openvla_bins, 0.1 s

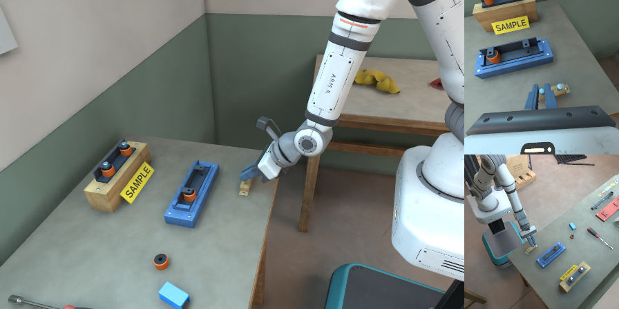R 37 52 831, -62 40 68, 42 -56 72, 12. Camera 599, -4 -79 -61

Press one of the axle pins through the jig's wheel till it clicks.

128 128 128 128 128 128 0
